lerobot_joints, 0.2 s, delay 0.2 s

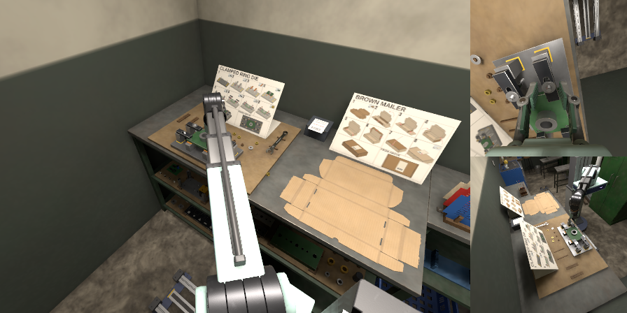R joints 46 95 102 100 0 -95 -31, 506 -479 119, 0 -1 -100, 26 96 0, 39. Torso joints 658. Base. Camera 1 102 792, 41 -59 -70, -83 -56 0
{"j1.pos": 46.4, "j2.pos": 95.1, "j3.pos": 102.4, "j4.pos": 100.4, "j5.pos": -0.1, "j6.pos": -94.8, "j7.pos": -31.1, "grip.pos": 40, "t1.pos": 658.1, "forward.pos": 0.0, "left.pos": 0.0, "turn_left.pos": 0.0}

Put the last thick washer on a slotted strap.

{"j1.pos": 51.6, "j2.pos": 96.5, "j3.pos": 115.8, "j4.pos": 113.8, "j5.pos": -0.1, "j6.pos": -96.2, "j7.pos": -36.3, "grip.pos": 42, "t1.pos": 658.1, "forward.pos": 0.2, "left.pos": 0.0, "turn_left.pos": 0.0}
